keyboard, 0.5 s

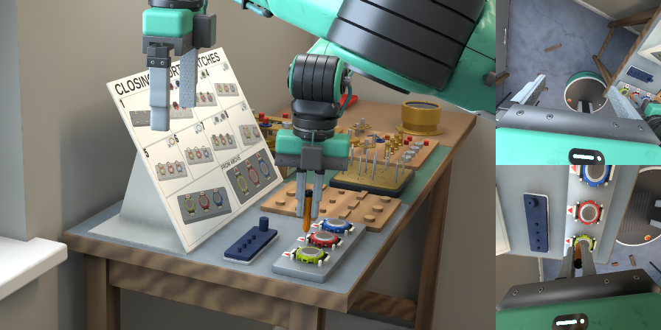R 113 453 1212, -1 100 0, 100 1 -10, 11. L -78 236 956, 0 100 0, 19 0 98, 110. Base. Camera 545, 1 30 95, 100 -4 0

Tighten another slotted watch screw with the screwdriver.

R> d1 r2 s1 e45 x11
